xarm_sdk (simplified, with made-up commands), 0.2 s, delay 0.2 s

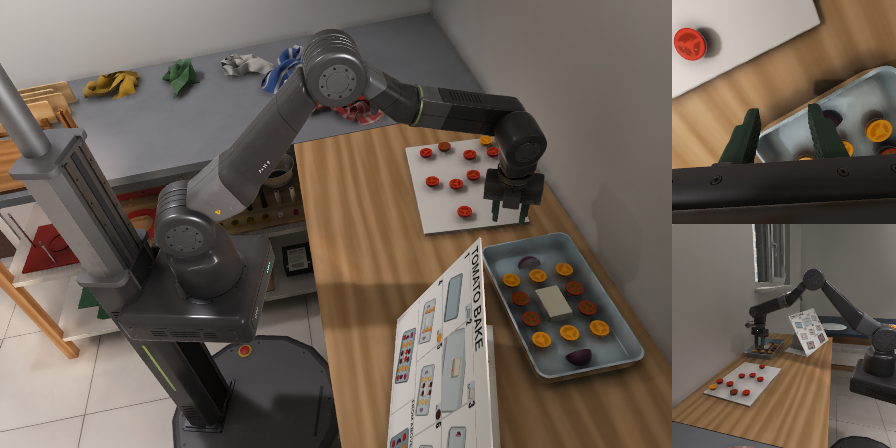R 721 127 100, 2 10 -99, 98 -20 0, 44. Base. Camera 540 -705 938, -17 69 -71, 99 11 -13
arm.set_servo_cartesian([720.6, 127.4, 99.8, 180.0, -5.7, 78.5])
arm.set_gripper_position(338)
base.move(0.0, 0.0, 0.0)

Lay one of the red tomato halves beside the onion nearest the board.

arm.set_servo_cartesian([656.7, 196.5, 87.7, 180.0, -0.7, 91.8])
base.move(0.0, -0.1, 0.0)
